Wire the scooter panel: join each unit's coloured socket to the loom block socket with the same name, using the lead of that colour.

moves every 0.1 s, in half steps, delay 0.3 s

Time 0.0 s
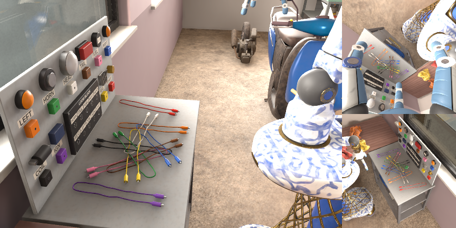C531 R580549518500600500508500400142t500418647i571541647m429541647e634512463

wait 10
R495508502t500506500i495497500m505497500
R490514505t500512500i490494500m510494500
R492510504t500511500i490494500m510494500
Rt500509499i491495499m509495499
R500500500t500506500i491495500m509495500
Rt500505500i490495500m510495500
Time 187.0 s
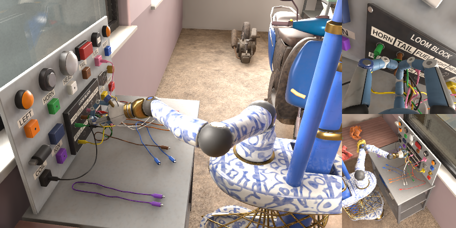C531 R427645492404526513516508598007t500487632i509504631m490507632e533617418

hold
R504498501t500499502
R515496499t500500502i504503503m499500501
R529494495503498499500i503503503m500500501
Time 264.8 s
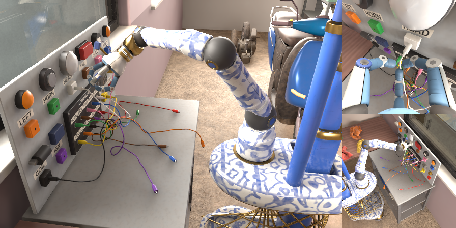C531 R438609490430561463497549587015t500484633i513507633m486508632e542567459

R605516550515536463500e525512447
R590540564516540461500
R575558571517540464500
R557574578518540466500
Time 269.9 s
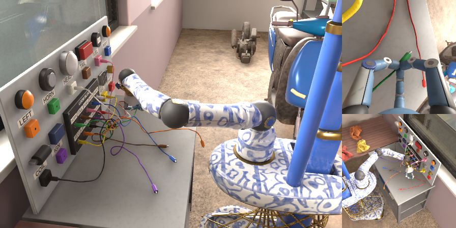C531 R464671557506585552591474532001t500493632i508505629m493507632e506620457

Rt500506496m507492494
R506496502i497498499m508492494
R512488508i497498498m508492493
R528474516500498500500t500507496m509492493
R548460527498496499500t500508495i496498497m510491492e508468501
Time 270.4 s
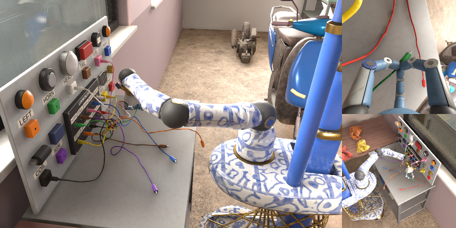C531 R464671557506585552591474532001t500494633i508505629m494507633e506619457

R565442525496486499500t500507495i497498498m509492493e515446499
R578430515492472499500t500507495m509491493e532414492
R580424490487460500500t500508495i496497497m510491492e552392485
R573424467487454500500t500509493i494496495m512490490
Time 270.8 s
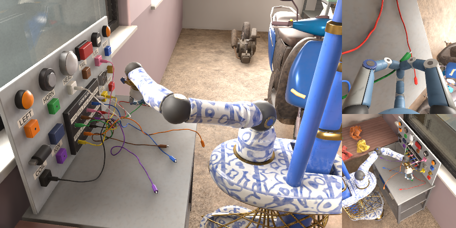C531 R471665561505586551590474535000t500494633i508505630m494507633e507615457

R559430442488452498500t500511492i492495494m513489488
R544436424490450499500t500512491i490495493m515488486
R530440415491450501500t500514489i489494491m516487484
R520446407492450504500t500515488i487493489m518486482e594442455
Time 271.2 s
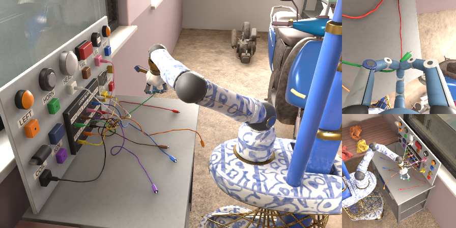C531 R486649557490589544575478562000t500494633i508504630m494507633e517594454

R509450403494450504500
R497452399496450505500
R492456397498450506500
R485460397499450508500
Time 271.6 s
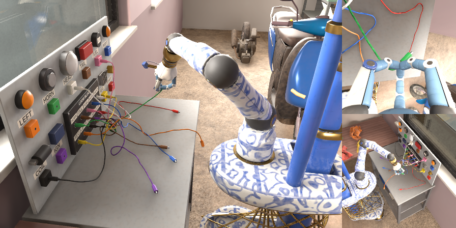C531 R492637538473591532548484586000t500494633i508504629m495507633e538578445

R477462396502450511500
R472464399502450511500
R465466396502456511500
R456468395503470510500
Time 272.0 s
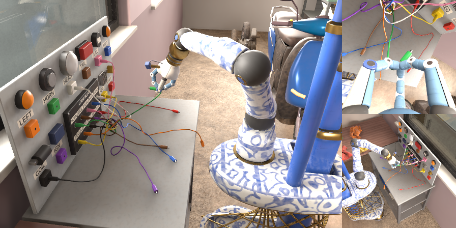C531 R489628514457588518511485598000t500494633i508504630m495507634e561571435

R449472393502482507500
R443474397
R437476401
R430478403
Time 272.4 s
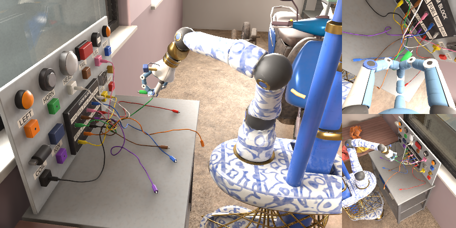C531 R481622494449585510489483598000t500495633i508504630m495507634e569572431

R434484417
R444490438e469520491
R462494463e476512496
R483496483e490504499
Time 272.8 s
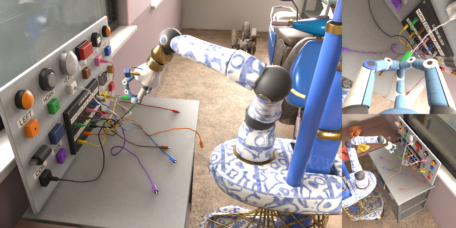C531 R467617474448585509488482598000t500494633i508504630m495507633e568578425

Re497498501
hold
hold
hold
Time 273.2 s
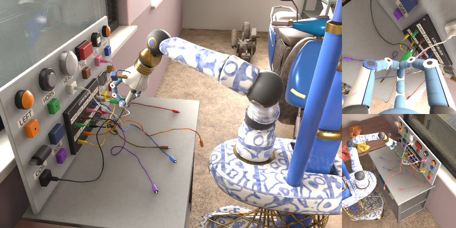C531 R461616467448585508488483598000t500495633i508504630m495507633e563581423

hold
hold
hold
hold
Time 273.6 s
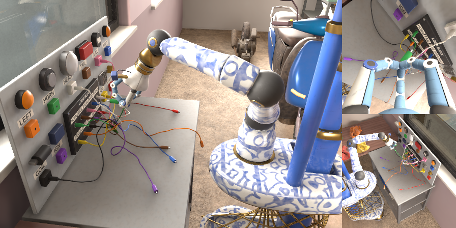C531 R461616467448585508487483598000t500495633i508504630m495507633e563580423

hold
hold
hold
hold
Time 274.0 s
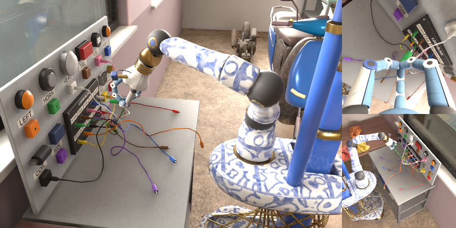C531 R461616467448585508488483598000t500495633i508504630m495507633e563580423

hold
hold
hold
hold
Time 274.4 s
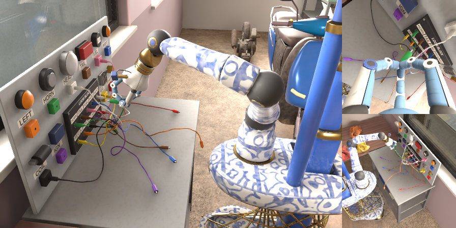C531 R461616467448585508488483598000t500495633i508504630m495507633e563580423

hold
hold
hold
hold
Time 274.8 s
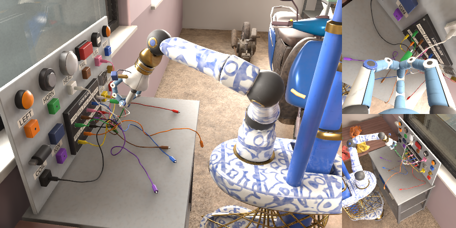C531 R461616467448585508488483598000t500494633i508504630m495507633e563580423

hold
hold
R493498495
R482498490
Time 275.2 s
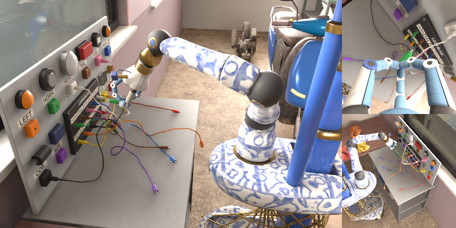C531 R461616467448585508488483598000t500494633i508504630m495507633e563580423

R464496481499500497500
R451494472498502495500
R436494465496504494500
R429492462496504494500
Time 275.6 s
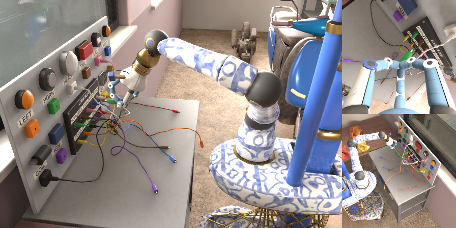C531 R457616465448585508487483598000t500495633i508504630m495507633e560581424

R425492465496504494500e424522528
R430494471495504496500e427524532
R438496478496502499500
R446496485496500499500
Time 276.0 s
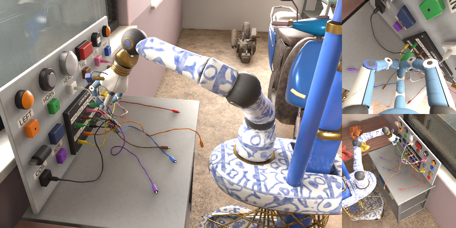C531 R442614458453588507490486599000t500495633i508504630m495507633e545585429

R455498490498500499500
R465498496
R477498498
R487498500
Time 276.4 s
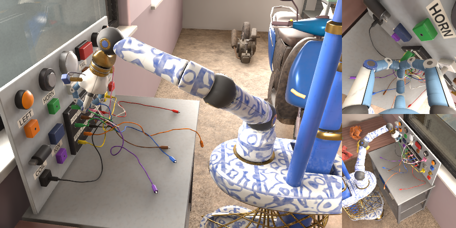C531 R430614454455589507491488599000t500495633i508504630m495507633e533588436

R494498500
hold
hold
hold
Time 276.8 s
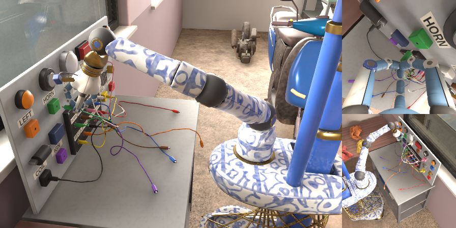C531 R427614454455589506491488599000t500495633i508504630m495507633e530589439

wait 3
R496498501
R489500500498502499500
R487500502496504499500
R487500502
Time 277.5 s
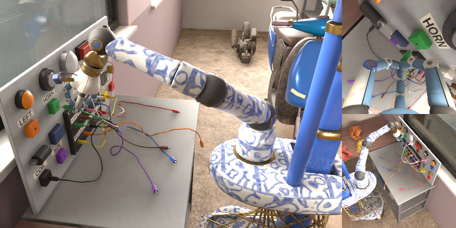C531 R427614454455589506491488599000t500495633i508504630m495507633e530589439

R489498500
R491498501
R493500502
R491500501
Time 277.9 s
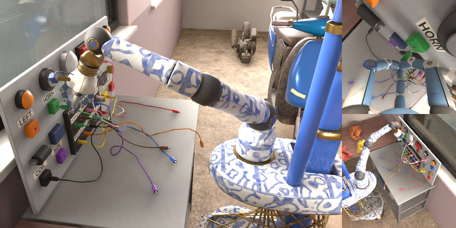C531 R424614454455589506493490599000t500495633i508504630m495507633e526590443

R489500500501500509500
R489500500503500520500
R489500500503500527500
R486500504503500527500e537506449
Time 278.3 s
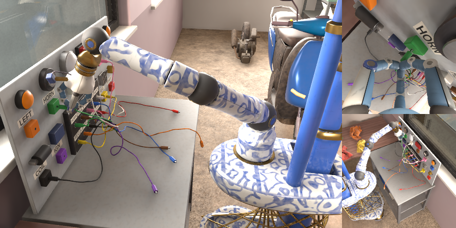C531 R422614455454588506493490599000t500494633i508504630m495508634e526591443

R485500507503500522500
R480500508503502516500
R478500509
R480500508503500503500
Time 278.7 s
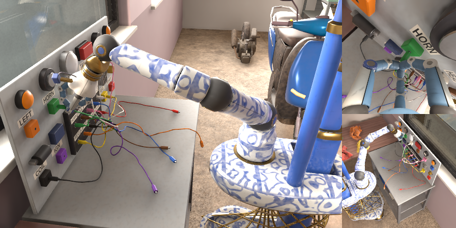C531 R421614454439579507495487599000t500494633i508504629m495508634e534591433

hold
hold
R488500504
R497500501
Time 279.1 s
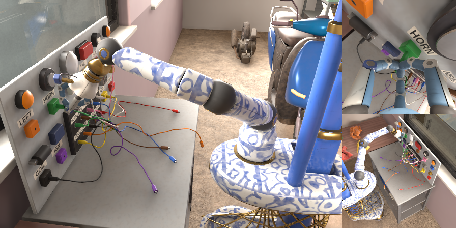C531 R420614455437577508495485599000t500494633i508504629m495507634e534591432

R503500499
R506500500
R504500499
Ri487493489
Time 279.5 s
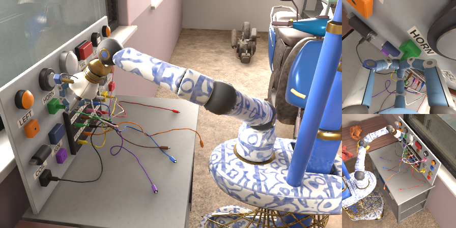C531 R420614455436577509496485599000t500494633i508504630m495507634e535591431

hold
hold
R504498499t500513490i488494491m516487484
Rt500504494i495497496m507492491
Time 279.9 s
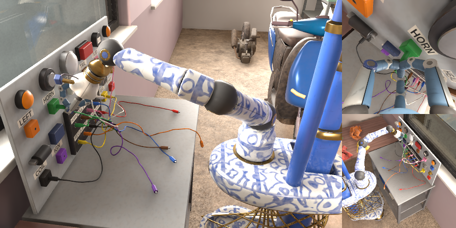C531 R420614455436577509496485599000t500495633i508504630m495508634e536591431

Rt500494498i503502501m496499497
Rt500490500i506504503m492501499
Rt500490501i505504503m490502500
Rt500495501m491500501
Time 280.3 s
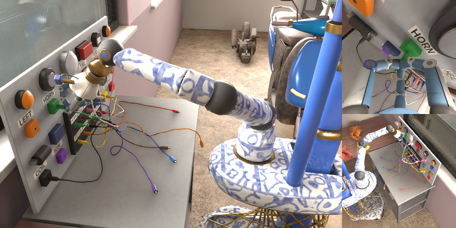C531 R421614455436577509496485599000t500493632i508503630m495507632e536591431

Rm493499501
Rm495499501
hold
R502498501
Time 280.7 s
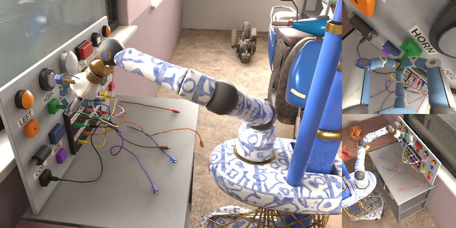C531 R421614455436577509496485599015t500484633i513507632m487509632e536591430

R509494499
R520488498m500499500
R538478494501494498500m502500500
R562470492505484491500m503500500
R582474491512468485500m503500500e554460498
